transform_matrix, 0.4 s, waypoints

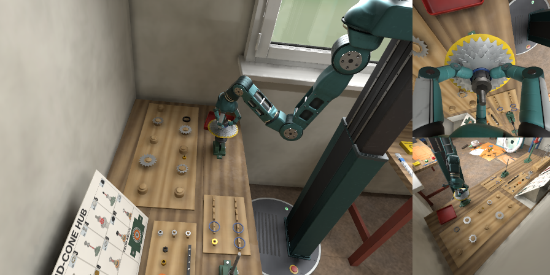R 429 -100 157, -3 7 -100, -69 72 7, 36, tips 0 -26 135, 22 13 136, -23 13 136. Base. Camera 468 869 914, 3 -75 -66, -99 -13 11
matrix: -0.720 -0.694 -0.027 0.429 -0.694 0.717 0.071 -0.100 -0.030 0.070 -0.997 0.157; gripper: 0.036; thumb: 0.000 -0.026 0.135; index: 0.022 0.013 0.136; middle: -0.023 0.013 0.136
base: 0.000 0.000 0.000

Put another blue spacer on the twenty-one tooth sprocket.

matrix: -0.722 -0.691 -0.027 0.429 -0.691 0.719 0.071 -0.100 -0.029 0.070 -0.997 0.156; gripper: 0.038; thumb: 0.000 -0.027 0.135; index: 0.023 0.013 0.136; middle: -0.024 0.013 0.136
